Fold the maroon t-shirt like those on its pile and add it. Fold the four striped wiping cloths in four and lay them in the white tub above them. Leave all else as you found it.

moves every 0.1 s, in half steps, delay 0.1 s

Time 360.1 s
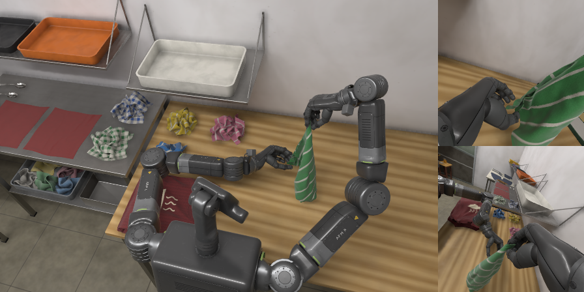C552 R552729441479597489419489558000t514546621i522557626m504551624r487550622l472552610e582742385 L538786449590538478476500403028t515474624i521432626m504432625r487432621l472429610e413780452

Li500501500r500503500l500503500
Lt500495499i500504499m500501500
Lt500499500i500502500r500502500
Lt500497500i500502500
Lt501490498i500505499m500503499
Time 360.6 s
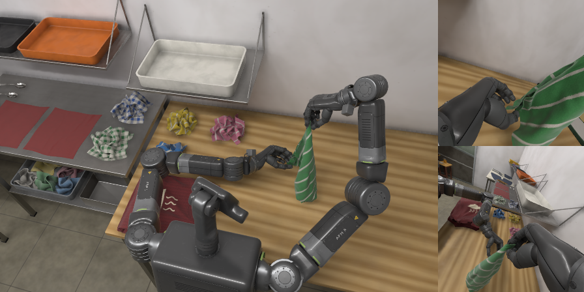C552 R552729441479597489419489558000t514546621i522557626m504551624r487550622l472552610e582742385 L538786449590538478476500403024t515472624i521435625m504432625r487434621l472432610e413780452

Lt500501500i500501500m500500501
Lt500495499i500504499m500502500
Lt499505502i500497501m500501501
Lt500502501i500499500m500501500r500503500l500503500
Lt500497500i500502500m500502500
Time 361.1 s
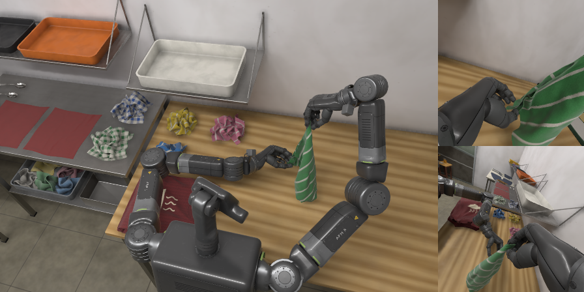C552 R552729441479597489419489558000t514546621i522557626m504551624r487550622l472552610e582742385 L538786449590538478476500403019t515469624i521437625m504434625r487434621l472432610e413780452

Lt500499500i500501500m500502500r500502500
Lt500495499i500502500r500501500
Lt501490497i500504499m500503499
Lt500499500i500501500m500501500
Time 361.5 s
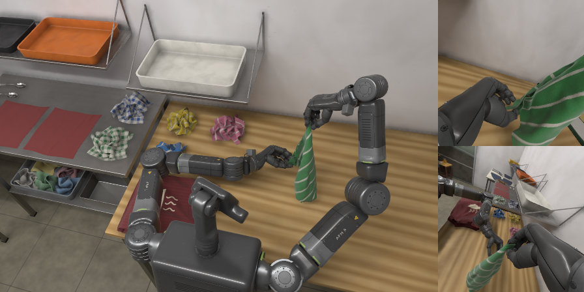C552 R552729441479597489419489558000t514546621i522557626m504551624r487550622l472552610e582742385 L538786449590538478476500403015t515467624i521438625m504436625r487437621l472435610e413780452

Lt500496499i500502499m500502499r500503500l500503500
Lt499506502i500498501m500500501
Lt500497499i500502499m500502499r500505500l500505500
Lt501490497i500506499m500503499r500504500
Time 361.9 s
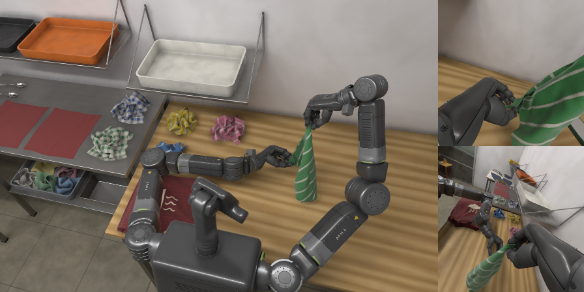C552 R552729441479597489419489558000t514546621i522557626m504551624r487550622l472552610e582742385 L538786449590538478476500403011t515465623i521440625m504438625r487440621l472438610e413780452

Lt500501500i500499500m500501500r500499500l501500500
Lt500497499i500501500m500501500r500502500l501502500
Lt500494498i500503499m500502499
Lt501492498m500503499
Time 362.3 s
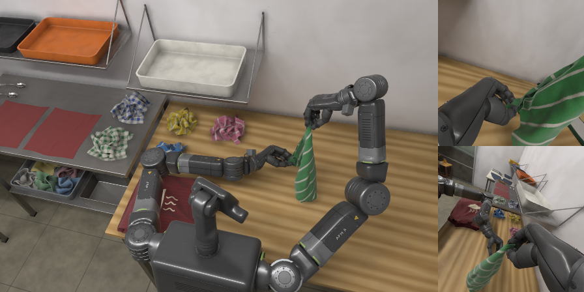C552 R552729441479597489419489558000t514546621i522557626m504551624r487550622l472552610e582742385 L538786449590538478476500403005t515460622i521442624m504440625r487442622l473440610e413780452

Lt501489496i500506498m500504499
Lt501489495i499507497r500501500l500501500
Lt501488495i499508497m500503499r500501500l500502500
Lr500502500
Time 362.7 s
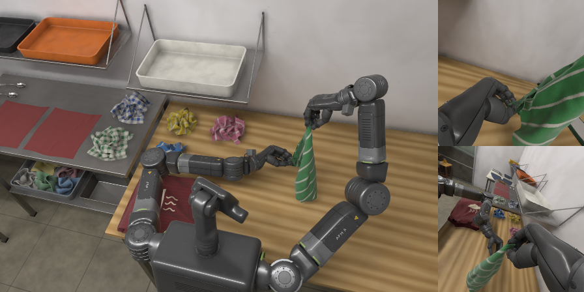C552 R552729441479597489419489558000t514546621i522557626m504551624r487550622l472552610e582742385 L538786449590538478476500403000t516457621i521443624m504443624r487444622l473442610e413780452

hold
Lt502488495i500509497m500503499
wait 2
Li499510497l500501500
hold
Lt501487495r500501500
Lm500503499
hold
Li499511496r500501500l500501500
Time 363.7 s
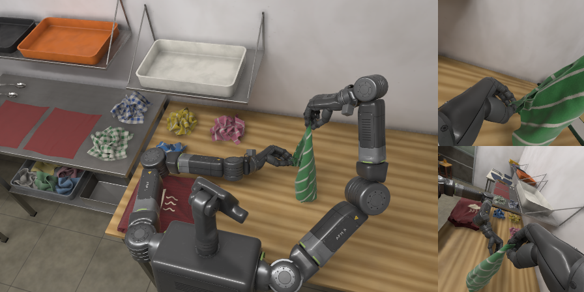C552 R552729441479597489419489558000t514546621i522557626m504551624r487550622l472552610e582742385 L538786449590538478476500403000t515456622i520442625m504444624r487447622l473445610e413780452

Lt502487494
R498498498 L496496498
R504500496 L490488496502500506500m501504499
R514500494 L484480494504500510500e494456504
R524504490e508498488 L476468488506498518500
R532506486502500498500e512496482 L470462482508498522500t502486494
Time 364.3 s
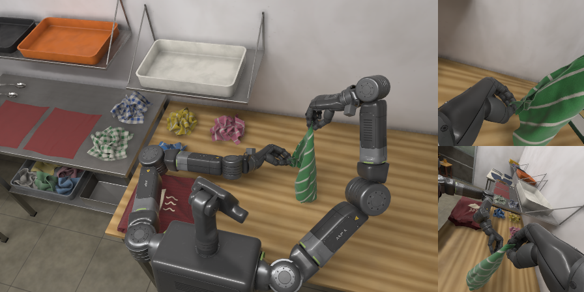C552 R555730441479597489419489558000t514546621i522557626m504551624r487550622l472552610e583743384 L535783448587544479477500403000t516456622i520443625m505445624r487447622l473445610e412772452

R536508485e514500478 L466454478510496526500
R534510484 L468456476510498528500
R532510486 L472456476508498526500r500501500
R532514486500500498500 L476458472508498526500
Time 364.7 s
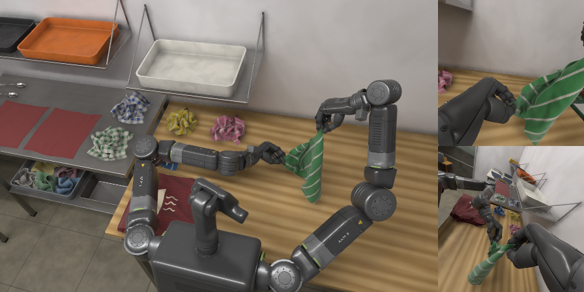C552 R562732438480597490419489558000t514546621i522557626m504551624r487550622l472552610e585743380 L529775444579560484479502402000t515456622i520442625m505445624r487448622l473445610e411756450

R530514486 L482458468508496526500
R530514484502500498500 L487456464508496526500
R528514482504500498500 L491458462508494526500
R526516482504500496500 L491458460508494526500
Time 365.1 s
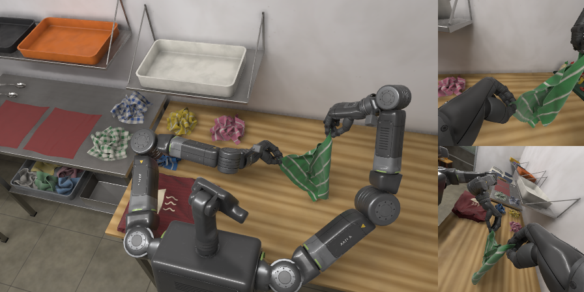C552 R569735435481598491419489557000t514546621i522557626m504551624r487550622l472552610e588746377 L526768438567573490481503402000t515456622i520442625m505445624r487448622l473445610e416743447

R524518484506498496500 L493458456506492526500
R524520484506498496500 L493460454506492526500e545434461
R524522482504498496500 L495460450506492526500i500512496e545432455
R522522480504500496500 L495460448506492526500l500501500
